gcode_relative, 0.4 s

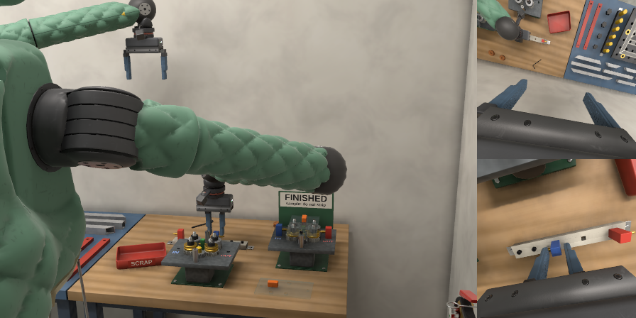R 798 -255 53, 0 0 -100, 1 100 0, 30. L 900 -16 540, 0 0 -100, 0 100 0, 110. Base. Camera -766 -657 718, 95 19 -26, 19 -98 -3

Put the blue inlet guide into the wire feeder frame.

T1 G91 G1 X-0.2 Y-0.4 Z-0.5 A0.0 B0.0 C0.0 S0.0
